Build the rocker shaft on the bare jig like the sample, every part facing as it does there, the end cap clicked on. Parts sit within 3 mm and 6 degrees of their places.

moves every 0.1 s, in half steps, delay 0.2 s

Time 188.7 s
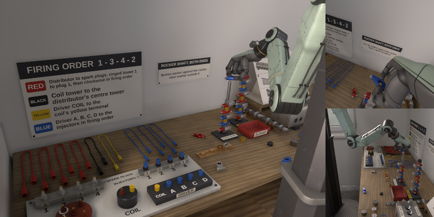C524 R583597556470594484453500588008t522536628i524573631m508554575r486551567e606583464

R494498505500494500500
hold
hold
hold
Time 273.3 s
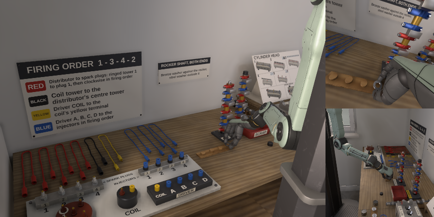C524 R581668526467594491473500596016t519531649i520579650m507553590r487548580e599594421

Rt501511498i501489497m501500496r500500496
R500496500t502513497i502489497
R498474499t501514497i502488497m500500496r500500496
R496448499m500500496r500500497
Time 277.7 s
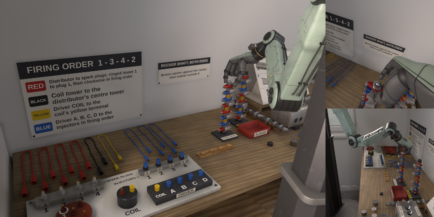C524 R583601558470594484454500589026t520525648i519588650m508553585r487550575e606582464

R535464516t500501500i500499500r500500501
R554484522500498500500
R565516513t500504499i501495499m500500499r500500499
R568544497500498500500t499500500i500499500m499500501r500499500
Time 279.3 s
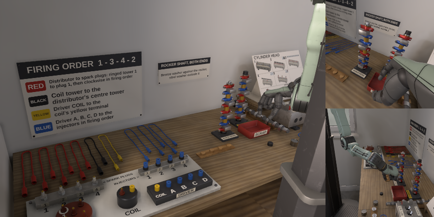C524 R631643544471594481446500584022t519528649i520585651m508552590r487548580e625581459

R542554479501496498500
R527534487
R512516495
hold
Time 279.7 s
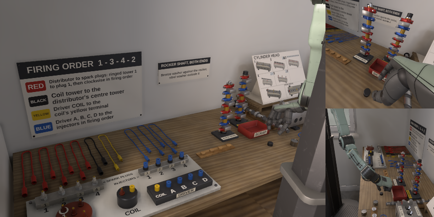C524 R642657539471594481444500583022t519528649i520585651m508552590r487548580e631578462

R500498500
hold
hold
hold
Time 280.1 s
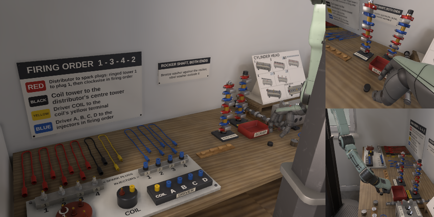C524 R642658538472594481444500583022t519528649i520585651m508552590r487548580e632578462

R486516492
R473530484
R472536481
R476536483t500503500i500496499
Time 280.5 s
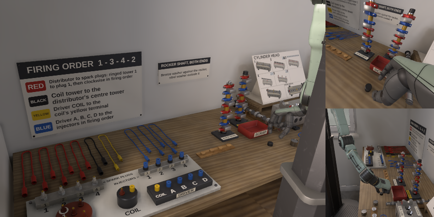C524 R640662537472594481444500583022t519528649i520585651m508552590r487548580e630579460

R483534487t500506500i500493500
R490530493
R495518496t500505500i500495500
Rt500504500i501494500
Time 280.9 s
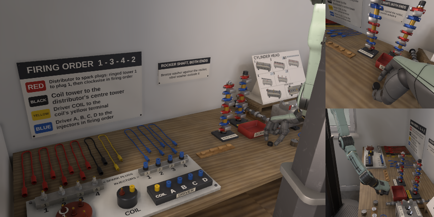C524 R636669534472594481444500583014t520533649i520580651m508552590r487548580e628580459

Rt500504500i501493500
Rt500501500i501496500
Rt501513497i502487496m500500498r500500498
Rt502526491i504475490m500499496r500500496
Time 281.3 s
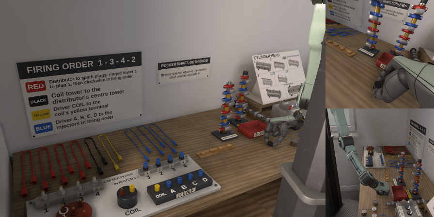C524 R636669534472594481444500583011t520534649i521576651m508552590r487548580e628580459

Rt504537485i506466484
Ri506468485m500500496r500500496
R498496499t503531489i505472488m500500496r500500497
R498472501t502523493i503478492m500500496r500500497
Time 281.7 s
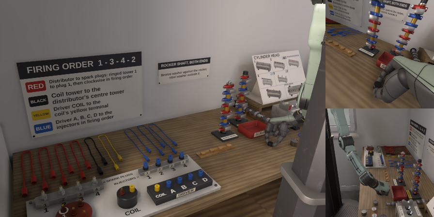C524 R636670534472594481444500583008t520536648i521574650m508552586r487548576e628580459

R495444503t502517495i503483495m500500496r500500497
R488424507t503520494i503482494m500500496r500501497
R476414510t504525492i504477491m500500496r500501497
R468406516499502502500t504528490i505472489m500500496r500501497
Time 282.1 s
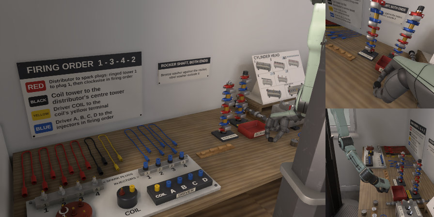C524 R634659534472594481444500583008t519536649i521574650m508552581r487549572e624583455

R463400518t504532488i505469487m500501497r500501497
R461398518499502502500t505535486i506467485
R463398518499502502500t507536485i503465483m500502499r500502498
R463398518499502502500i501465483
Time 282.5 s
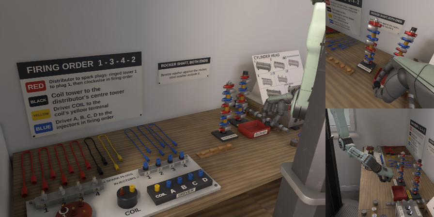C524 R627637538472594482445500584006t515538648i527573651m508553576r487550568e619586452

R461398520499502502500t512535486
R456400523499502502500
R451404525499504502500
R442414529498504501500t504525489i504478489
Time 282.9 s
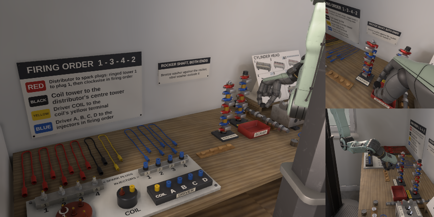C524 R618615542472594482447500585000t520548645i524561646m508554576r487552567e617585455

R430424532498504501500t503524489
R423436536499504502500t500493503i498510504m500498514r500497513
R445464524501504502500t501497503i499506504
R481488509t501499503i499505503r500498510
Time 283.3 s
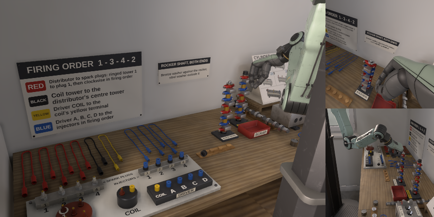C524 R603598549471594482450501586000t519548646i523561647m508553579r487551570e614583462

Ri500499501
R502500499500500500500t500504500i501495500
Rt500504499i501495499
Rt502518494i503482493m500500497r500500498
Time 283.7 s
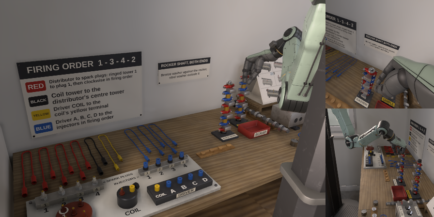C524 R601596550471594483450500587000t520547649i522565651m508552590r487549579e613582462

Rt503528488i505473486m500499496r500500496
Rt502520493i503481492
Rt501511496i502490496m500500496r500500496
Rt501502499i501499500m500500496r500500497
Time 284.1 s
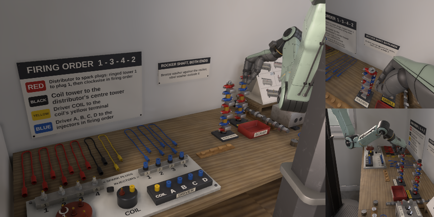C524 R600597550471594483450500587000t519550648i522562649m508551586r487549576e613582462

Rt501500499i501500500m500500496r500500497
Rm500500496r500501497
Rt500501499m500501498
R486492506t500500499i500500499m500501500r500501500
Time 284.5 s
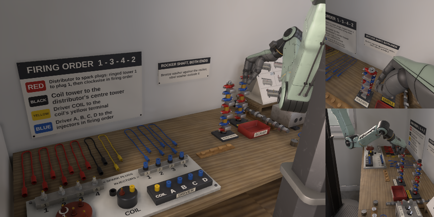C524 R601597550471594483450500587000t519548648i523564650m508551581r487549572e613582462

R464482515t500496500i499504500m500500505r500499504
R443474523500502500500t500493501i499508501m500500508r500499507
R426474531t500493501i498508501m500500508r500499507
R417480536t500496501
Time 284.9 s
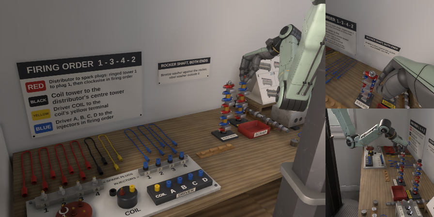C524 R594593553471594483451500587000t519545648i522568650m508552585r487549575e610581465

R414488537i499501500
R416498538
R417506540
R424516538t500501500
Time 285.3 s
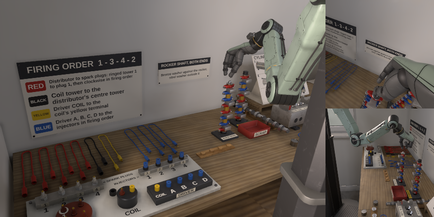C524 R575590561471594483451501587003t519540649i521572651m508552590r487548579e603578471

R434520535i500499500
R449518525502500501500
R466514517
R485508510
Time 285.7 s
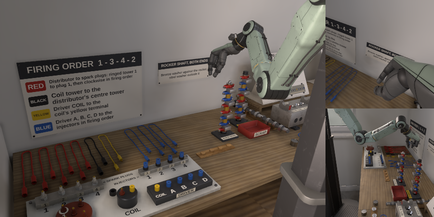C524 R560594568471594482450501587001t519541649i521571651m508552590r487548579e597576475

R497502503502500501500
hold
R501500498
hold
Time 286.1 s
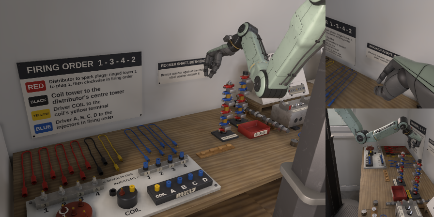C524 R558595570471594483450500587001t519541649i521571651m508552590r487548579e596576476

hold
hold
R483510478503490497500t500498500i500502499
R463520456504480493500t500495500i499505499
R446528436507474492500t500492500i499508500
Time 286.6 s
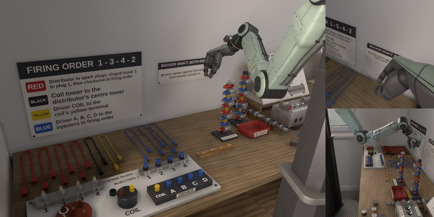C524 R558595569471594484450500586001t519541649i521571651m508552590r487548579e596576474

R436532425507470490500t501490500i499511500
R435536423510466488500t501491500i499509500
R435536423509466490500t500494500
R436536421509468490500
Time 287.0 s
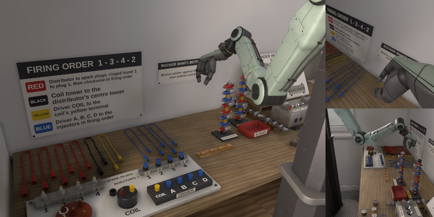C524 R546602554482597484433500574015t519532649i520580650m508552590r487548579e590582465

R436536421511468491500
R436536421512466493500
R436536421512466493500
R436536421512466495500
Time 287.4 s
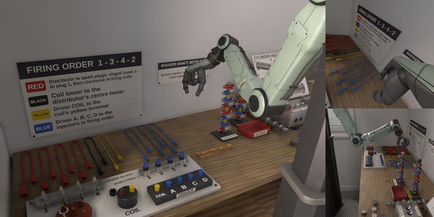C524 R532610537493599490416500555021t519528649i520584650m508552590r487548579e586587453

R438536421512468495500
R438536421512468495500
R438536419511466497500
R438536419513466498500
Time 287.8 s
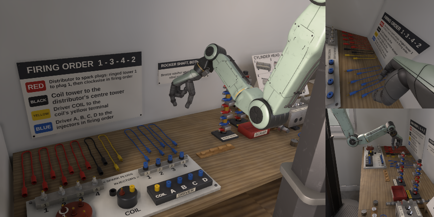C524 R518619520500600499405500532021t519528649i520584650m508552590r487548579e585590442

R438536419515468500500
R438536419515468500500
R440536420515468500500
R440536420514466502500
